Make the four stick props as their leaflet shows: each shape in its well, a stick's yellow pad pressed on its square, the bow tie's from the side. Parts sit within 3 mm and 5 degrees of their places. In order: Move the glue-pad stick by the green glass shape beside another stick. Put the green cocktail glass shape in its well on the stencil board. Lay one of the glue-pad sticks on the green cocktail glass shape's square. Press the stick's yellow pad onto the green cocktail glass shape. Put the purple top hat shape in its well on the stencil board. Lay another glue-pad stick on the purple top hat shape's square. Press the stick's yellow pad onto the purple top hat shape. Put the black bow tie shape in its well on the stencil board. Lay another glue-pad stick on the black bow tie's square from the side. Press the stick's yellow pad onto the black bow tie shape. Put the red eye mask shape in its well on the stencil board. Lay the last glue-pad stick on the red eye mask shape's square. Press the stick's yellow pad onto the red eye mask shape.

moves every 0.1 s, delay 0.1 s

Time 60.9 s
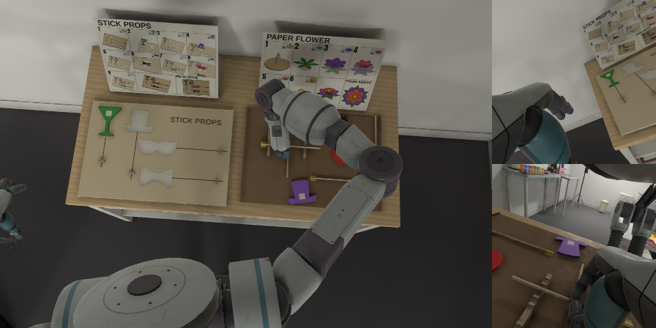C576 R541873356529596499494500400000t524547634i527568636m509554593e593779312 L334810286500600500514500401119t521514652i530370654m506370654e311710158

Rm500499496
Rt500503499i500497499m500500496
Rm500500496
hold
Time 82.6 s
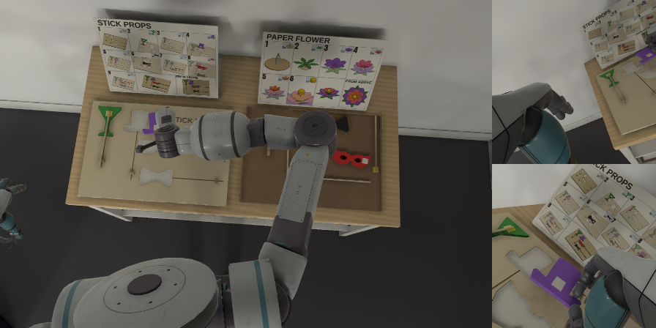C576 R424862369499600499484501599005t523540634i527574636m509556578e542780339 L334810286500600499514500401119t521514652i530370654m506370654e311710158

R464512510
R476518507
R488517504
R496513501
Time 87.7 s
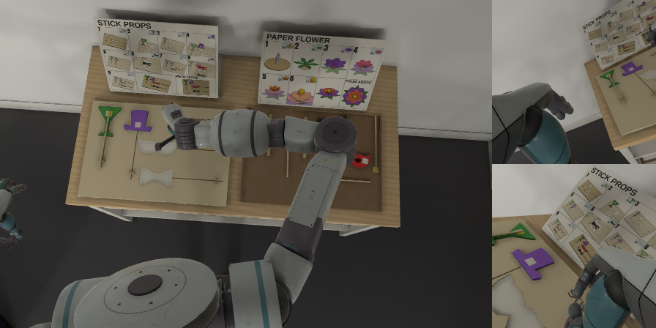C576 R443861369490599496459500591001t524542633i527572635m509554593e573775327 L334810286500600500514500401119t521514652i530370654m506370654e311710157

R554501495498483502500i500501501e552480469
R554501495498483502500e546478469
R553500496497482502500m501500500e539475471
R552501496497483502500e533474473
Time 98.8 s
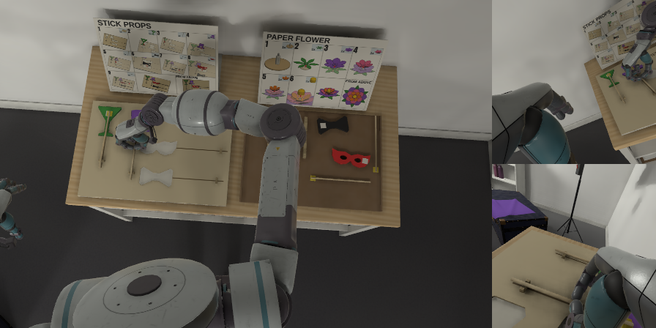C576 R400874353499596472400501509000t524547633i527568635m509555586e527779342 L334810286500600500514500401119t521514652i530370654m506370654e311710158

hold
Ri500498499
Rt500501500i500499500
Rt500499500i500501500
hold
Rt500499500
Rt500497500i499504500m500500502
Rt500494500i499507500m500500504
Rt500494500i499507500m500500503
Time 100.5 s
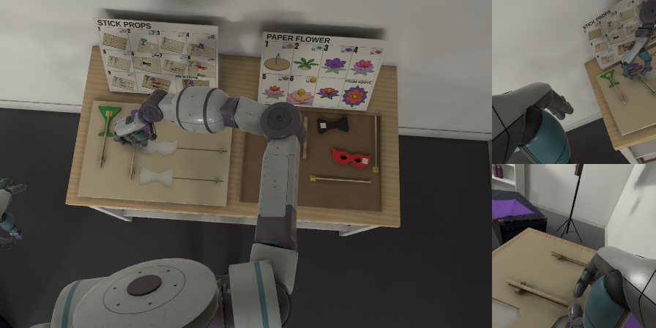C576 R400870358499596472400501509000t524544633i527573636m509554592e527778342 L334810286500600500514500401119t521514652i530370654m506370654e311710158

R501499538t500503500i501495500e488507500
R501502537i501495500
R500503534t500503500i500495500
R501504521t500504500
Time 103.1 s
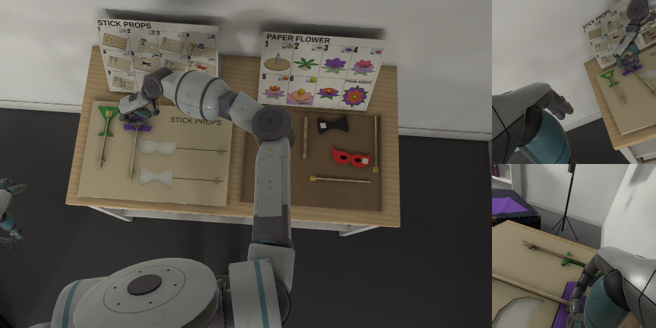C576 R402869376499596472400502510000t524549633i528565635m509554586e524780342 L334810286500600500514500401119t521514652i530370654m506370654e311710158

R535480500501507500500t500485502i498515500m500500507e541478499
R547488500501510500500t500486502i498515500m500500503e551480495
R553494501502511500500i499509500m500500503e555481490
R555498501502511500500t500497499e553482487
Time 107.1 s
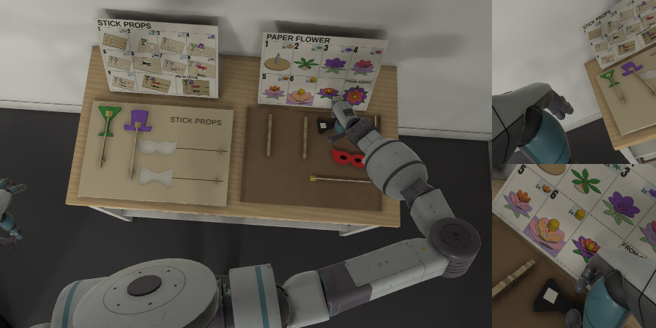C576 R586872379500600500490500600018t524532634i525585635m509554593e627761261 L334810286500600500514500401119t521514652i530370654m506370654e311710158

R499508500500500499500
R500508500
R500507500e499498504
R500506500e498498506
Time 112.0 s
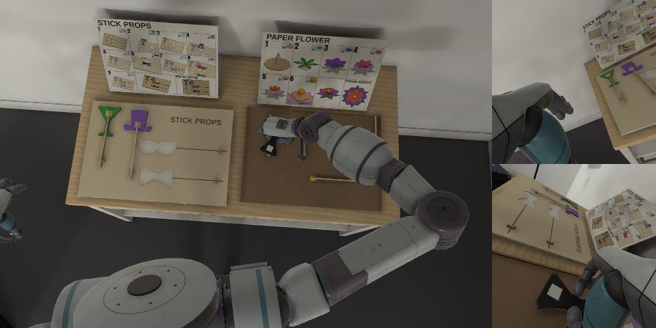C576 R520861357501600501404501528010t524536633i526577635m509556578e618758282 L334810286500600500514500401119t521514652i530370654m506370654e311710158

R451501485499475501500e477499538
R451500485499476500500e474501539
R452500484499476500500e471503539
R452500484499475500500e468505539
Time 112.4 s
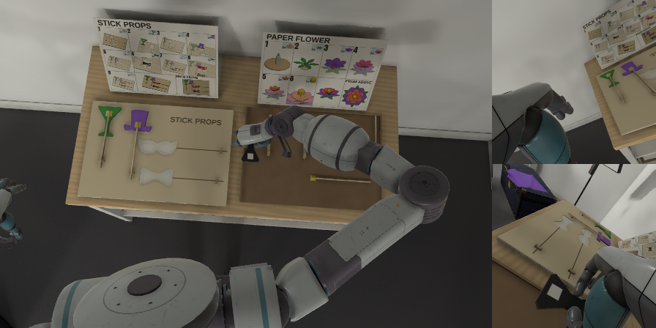C576 R499861350501600500400501491010t524536633i526577635m509556578e607759299 L334810286500600499514499401119t521514652i530370654m506370654e311710158

R452500485499475500500e465506539
R451501485499475500500e462506539
R451501484500476500500e458506538
R451499484500476500500e456505536
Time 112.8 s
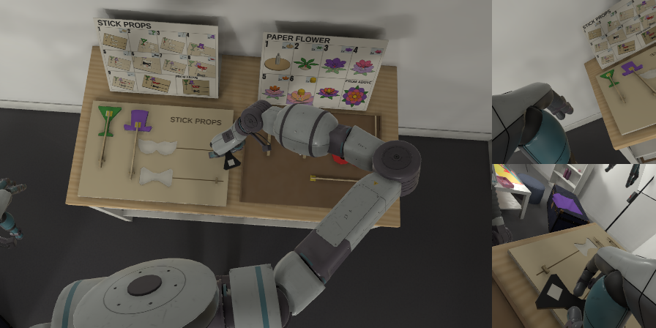C576 R480862345501600500409501459010t524536633i526577635m509556578e591761316 L334810286500600499514499401119t521514652i530370654m506370654e311710158

R452499484500476500500e452505535
R452501484499475500500e448506534
R452500485500475500500e445506532
R452500484500476500500e442506529
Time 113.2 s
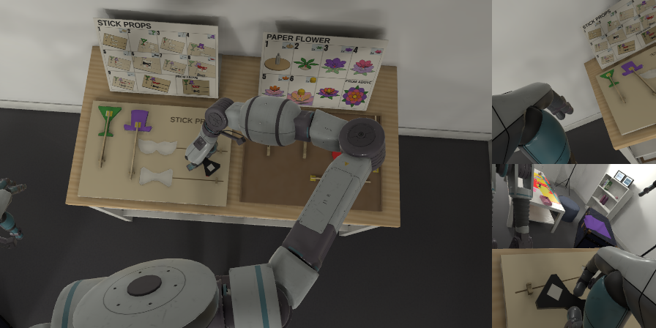C576 R459861338501600500431500428010t524536633i526577635m509556578e568763331 L334810286500600499514499401119t521514652i530370654m506370654e311710158

R452500484500476500500e440507525
R451499484500476500500e437506522
R452501483500476499500e436507519
R456504485500477499500e438508514
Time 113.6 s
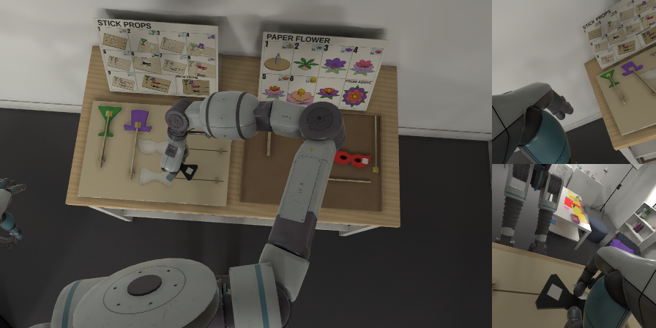C576 R435861330501600500466500406010t524536633i526577635m509556578e542766341 L334810286500600499514499401119t521514652i530370654m506370654e311710158

R460506487500480500500e443508509
R468512490501484500500e453509505
R478518492501489500500e465513502
R488517496500494500500e480511500
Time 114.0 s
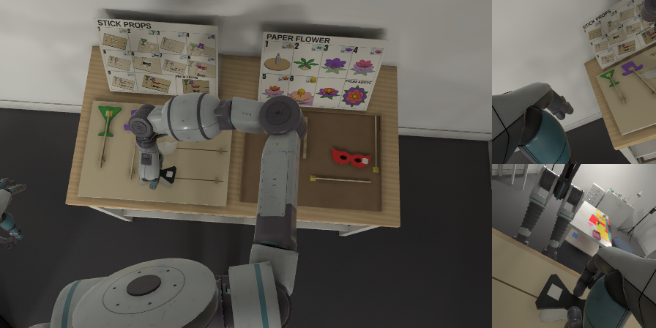C576 R421867326501600500490500401010t524536633i526577635m509556578e521771344 L334810286500600499514499401119t521514652i530370654m506370654e311710158

R496513499
R500508500501499500500
hold
hold
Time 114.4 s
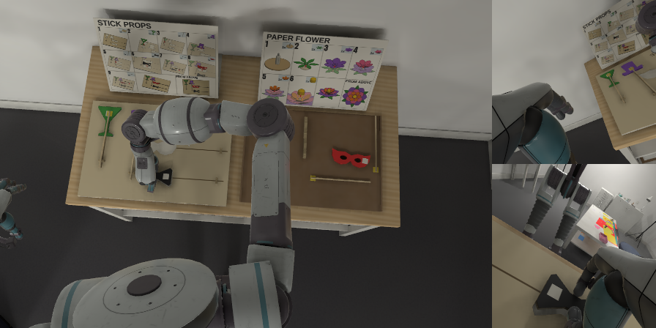C576 R420870326501600501493501400010t524536633i526577635m509556578e518773343 L334810286500600500514500401119t521514652i530370654m506370654e311710158

R500500499
hold
hold
R500501501
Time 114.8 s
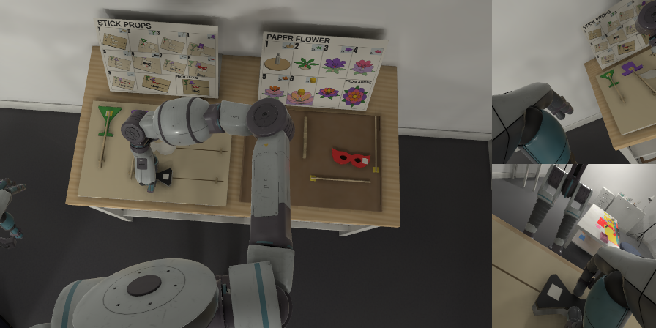C576 R420870325501600501493501400010t524536633i526577635m509556578e518773343 L334810286500600500514500401119t521514652i530370654m506370654e311710158

R499503501
R498504500
R498504500
R499504500500500499500
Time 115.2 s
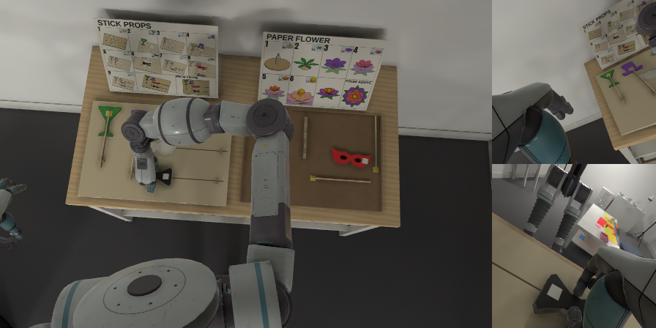C576 R419872326501600501493501400010t524536633i526577635m509556578e518774343 L334810286500600500514500401119t521514652i530370654m506370654e311710158

R500504500
R500504500
R500505500
R500504500
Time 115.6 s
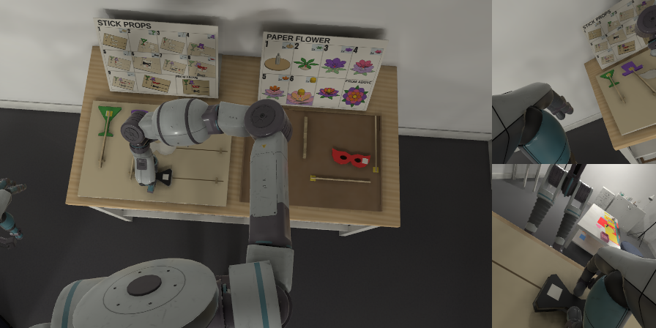C576 R419873326502600501493501400010t524536633i526577635m509556578e517775343 L334810286500600500514500401119t521514652i530370654m506370654e311710158

R500503500
R500502501
R500503500
R500503500
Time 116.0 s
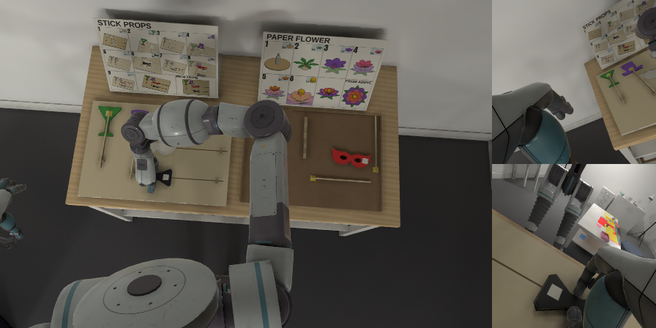C576 R419875326502600501492501400010t524536633i526577635m509556578e517776343 L334810286500600500514500401119t521514652i530370654m506370654e311710158

R500500500t501509497i502490496
hold
hold
hold
hold
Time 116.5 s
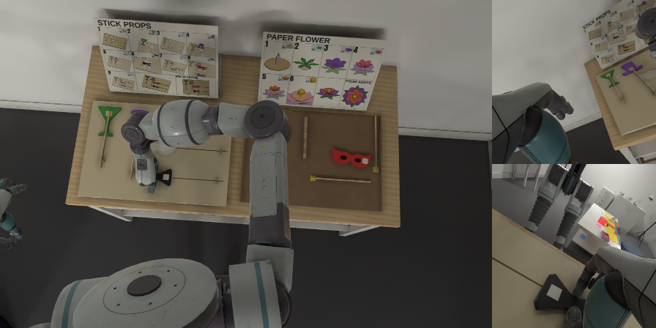C576 R419875326502600501493501400010t524535634i527576635m509556578e517776343 L334810286500600500514500401119t521514652i530370654m506370654e311710158

hold
Ri501491496
Rt500505498i500496498
Rt500499500i501500500
Ri500501500
Rt500499500
Rt500498500i499502500
Rt500497500i499505500m500499503
Rt500495500i499508500m500499506
Rt500497500m500500507
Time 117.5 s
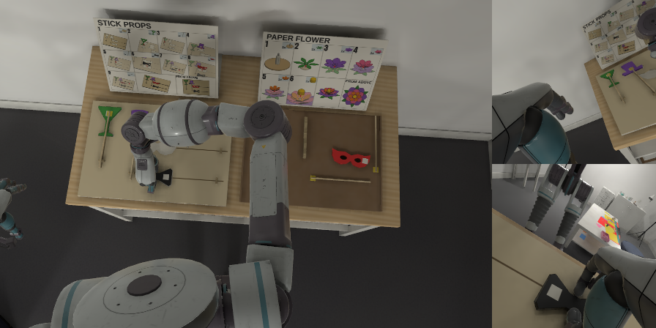C576 R419875326502600501493501400016t524532634i526581635m509555582e517776343 L334810286500600500514500401119t521514652i530370654m506370654e311710158

Rt500500499m500500508
Rt500501500i500502500m500500507
Rm500499506
hold
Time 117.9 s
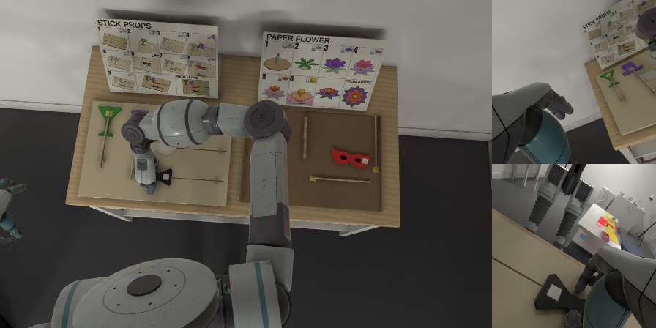C576 R419875326502600501493501400018t524531633i526585635m509555590e517776343 L334810286500600500514500401119t521514652i530370654m506370654e311710158

R501496500
R502489500
R505481500500503500500t500504500i500496500
R510475500499506500500t500505500i500495500e519484501
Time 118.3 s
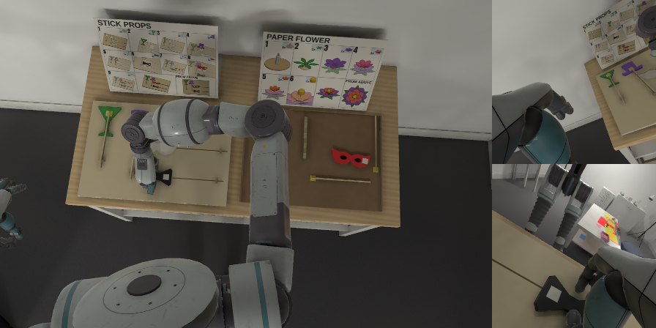C576 R420871326502600501492501400018t524531633i526585635m509554592e519774343 L334810286500600500514500401119t521514652i530370654m506370654e311710158

R521475500499511499500i500495500e533482500
R533479500499517499500i500495500e549484496
R542488500499522499500t500501500i500496500e561489491
R546494502499524498500t500502500i500497500e564490487
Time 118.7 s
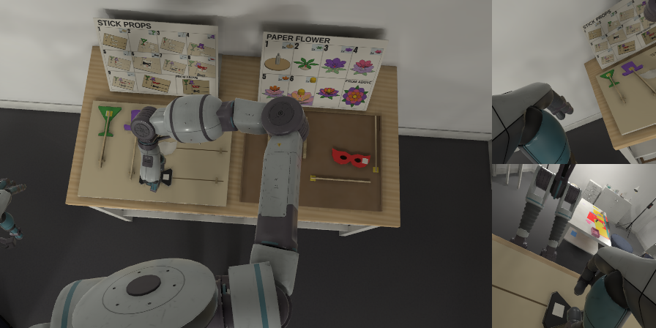C576 R433861326504600500467501405009t524536633i526578635m509554592e538767341 L334810286500600500514500401119t521514652i530370654m506370654e311710158

R548500501498525498500t500503500e564493483
R547500501498525499500t500501500e564493478
R547500501498525499500t500501499i500497499e562493474
R548500501498525498500i500499500e560493471
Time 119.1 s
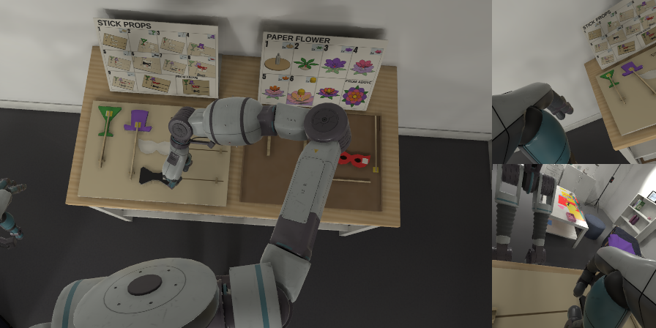C576 R454861326506600496435501424006t524538633i526576635m509554592e566763332 L334810286500600500514500401119t521514652i530370654m506370654e311710158

R548500501497525499500t500501499i500499499e559494467
R547499501498525499500t500501500i500501500e557494463
R548500501498525499500e554494459
R548500501498524499500t500501501e552494456
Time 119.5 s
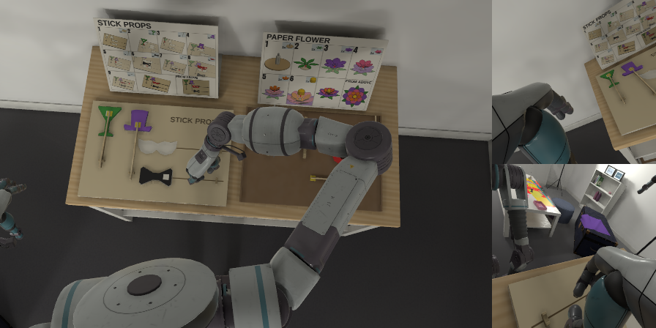C576 R475861326505599491411500454005t524539633i527576635m509554592e591760316 L334810286500600500514500401119t521514652i530370654m506370654e311710158

R548501500498524500500e548497453
R547501501498525500500e546497450
R548500501498525500500e542498447
R548500500497525500500e539497445
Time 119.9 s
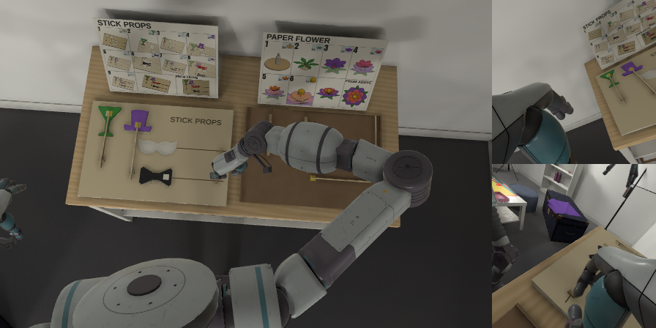C576 R493861326502599487401500486005t524540633i527576635m509554592e611759294 L334810286500600500514500401119t521514652i530370654m506370654e311710158

R548499501498525500500
R548500500498524500500
R548500501498524500500
R548501501498525500500
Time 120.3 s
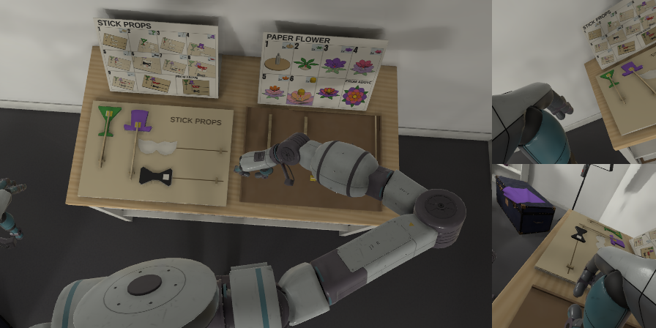C576 R516861326495599484404500528005t524540633i527576635m509554592e625760268 L334810286500600500514500401119t521514652i530370654m506370654e311710158

R548501501498525501500
R548500500498525501500
R548500500498525501500
R548500499499524501500
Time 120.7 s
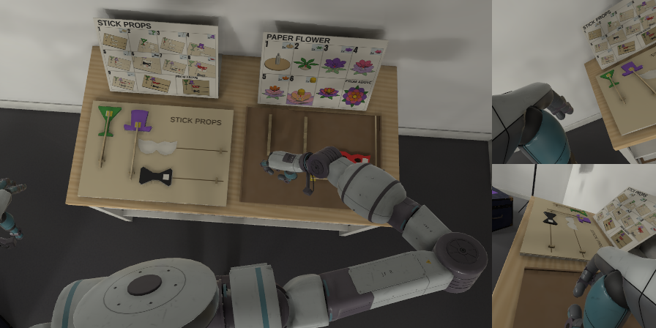C576 R537861326487598484421500562005t524540633i527576635m509554592e632761242 L334810286500600500514500401119t521514652i530370654m506370654e311710158

R549500500499524501500e504503445
R549500500499525501500e503504449
R548501500499525501500e500503454
R548501499499525501500e498501458
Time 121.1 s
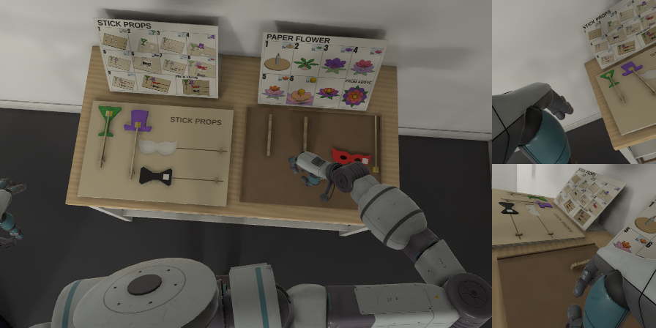C576 R558861326479597488450500586005t524540633i527576635m509554592e633762220 L334810286500600500514500401119t521514652i530370654m506370654e311710158

R548501499499525502500e497501460
R548500500500525502500e496500463
R546504499500523501500e495503470
R542510499500522501500e496503476
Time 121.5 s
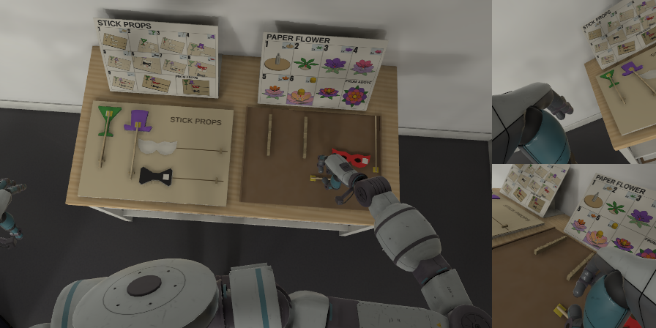C576 R578862325473596496485500599005t524540633i527576635m509554592e631763204 L334810286500600500514500401119t521514652i530370654m506370654e311710158

R534516500500518501500e497506487
R523521501501512500500e499506495
R513523500500507499500e500507501
R505517500e500507504
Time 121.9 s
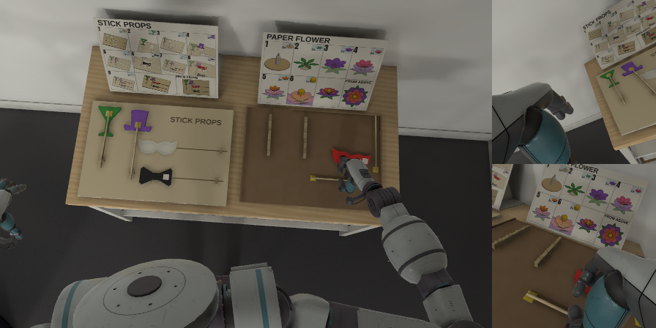C576 R588869325471596502504499600005t524540633i527576635m509554592e630765201 L334810286500600500514500401119t521514652i530370654m506370654e311710158

R502510501e501502504
R500504500e500502502
Re500500500
R500501499500500500500
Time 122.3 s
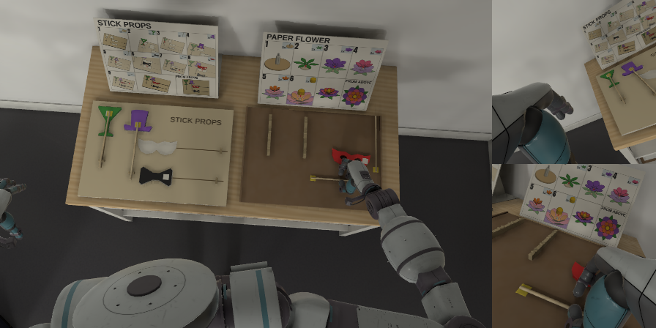C576 R589873325472596502505500600005t524540633i527576635m509554592e630766202 L334810286500600499514499401119t521514652i530370654m506370654e311710158

hold
hold
R500501501
R499502501499500500500
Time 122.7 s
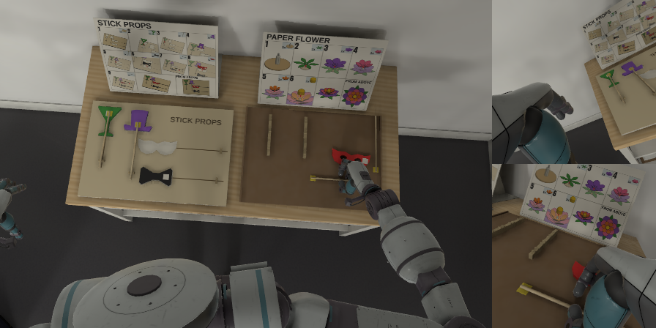C576 R589873325472596502505500600005t524540633i527576635m509554592e630766202 L334810286500600500514500401119t521514652i530370654m506370654e311710158

R499504501
R499505500499501500500e501498506
R500504500e501496507
R500504500e502493506
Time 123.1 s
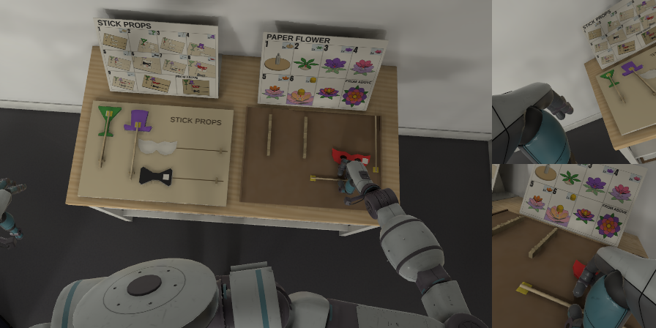C576 R589875326472596501506501600005t524540633i527576635m509554592e631765205 L334810286500600500514500401119t521514652i530370654m506370654e311710158

R500504500
R500504500
R500505500
R500503500
